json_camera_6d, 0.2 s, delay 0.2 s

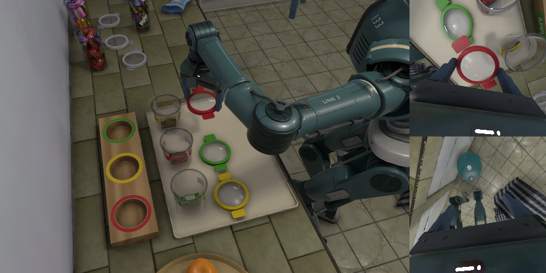R 322 -448 1123, 0 64 77, 48 -68 56, 110. L -6 -103 924, 1 64 77, -87 -37 32, 92. Base. Camera 772, 0 -64 -77
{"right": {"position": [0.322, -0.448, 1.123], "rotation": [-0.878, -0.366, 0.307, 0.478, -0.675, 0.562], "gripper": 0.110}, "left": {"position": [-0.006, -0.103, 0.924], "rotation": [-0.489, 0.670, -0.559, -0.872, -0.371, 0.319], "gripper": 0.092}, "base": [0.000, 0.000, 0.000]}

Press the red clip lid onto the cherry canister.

{"right": {"position": [0.322, -0.447, 1.123], "rotation": [-0.878, -0.366, 0.307, 0.478, -0.676, 0.561], "gripper": 0.110}, "left": {"position": [-0.048, -0.050, 0.858], "rotation": [-0.490, 0.669, -0.560, -0.872, -0.368, 0.323], "gripper": 0.082}, "base": [0.000, 0.000, 0.000]}
